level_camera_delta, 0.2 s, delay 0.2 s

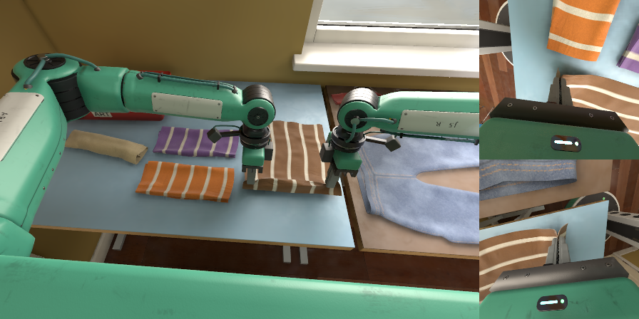R 236 524 306, -1 97 -23, -7 -23 -97, 2. L 29 524 316, -2 97 -23, 7 23 97, 2. Base. Head 4 54. Camera 576, 0 81 58, 100 0 0

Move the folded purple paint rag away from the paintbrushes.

R499511479500500500501 L498511479498500500501
